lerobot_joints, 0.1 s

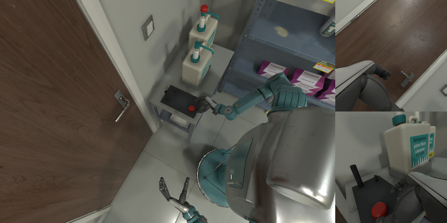R joints -8 50 -41 114 -43 -61 164, 394 -312 56, 71 32 -63, 42 -91 1, 43, tips 15 7 124, 15 86 125, 6 43 74. L joints -20 48 -20 124 47 21 69, 377 160 261, 35 -93 7, -92 -36 -12, 96, tips 15 12 123, 21 -106 124, 4 -106 125. Torso joints 302. Base. Camera 362 143 1131, 18 -31 -93, -94 -35 -6
{"right_j1.pos": -8.2, "right_j2.pos": 50.4, "right_j3.pos": -41.1, "right_j4.pos": 114.0, "right_j5.pos": -43.1, "right_j6.pos": -61.2, "right_j7.pos": 164.2, "right_grip.pos": 44, "right_thumb_x.pos": 15.2, "right_thumb_y.pos": 7.1, "right_thumb_z.pos": 123.9, "right_index_x.pos": 15.0, "right_index_y.pos": 86.1, "right_index_z.pos": 125.0, "right_middle_x.pos": 6.0, "right_middle_y.pos": 43.3, "right_middle_z.pos": 73.7, "left_j1.pos": -19.6, "left_j2.pos": 48.3, "left_j3.pos": -20.1, "left_j4.pos": 124.1, "left_j5.pos": 46.6, "left_j6.pos": 20.7, "left_j7.pos": 69.0, "left_grip.pos": 100, "left_thumb_x.pos": 15.2, "left_thumb_y.pos": 11.9, "left_thumb_z.pos": 123.1, "left_index_x.pos": 21.2, "left_index_y.pos": -105.6, "left_index_z.pos": 124.3, "left_middle_x.pos": 4.1, "left_middle_y.pos": -106.2, "left_middle_z.pos": 125.3, "t1.pos": 301.8, "forward.pos": 0.0, "left.pos": 0.0, "turn_left.pos": 0.0}

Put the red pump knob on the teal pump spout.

{"right_j1.pos": -7.6, "right_j2.pos": 47.5, "right_j3.pos": -39.9, "right_j4.pos": 111.2, "right_j5.pos": -43.6, "right_j6.pos": -59.2, "right_j7.pos": 162.7, "right_grip.pos": 44, "right_thumb_x.pos": 15.2, "right_thumb_y.pos": 7.2, "right_thumb_z.pos": 123.9, "right_index_x.pos": 15.0, "right_index_y.pos": 86.3, "right_index_z.pos": 125.0, "right_middle_x.pos": 5.8, "right_middle_y.pos": 43.5, "right_middle_z.pos": 73.6, "left_j1.pos": -19.6, "left_j2.pos": 48.3, "left_j3.pos": -20.2, "left_j4.pos": 124.0, "left_j5.pos": 46.6, "left_j6.pos": 20.8, "left_j7.pos": 69.1, "left_grip.pos": 100, "left_thumb_x.pos": 15.1, "left_thumb_y.pos": 11.9, "left_thumb_z.pos": 123.1, "left_index_x.pos": 21.2, "left_index_y.pos": -105.6, "left_index_z.pos": 124.3, "left_middle_x.pos": 4.1, "left_middle_y.pos": -106.1, "left_middle_z.pos": 125.3, "t1.pos": 302.3, "forward.pos": 0.0, "left.pos": 0.0, "turn_left.pos": 0.0}
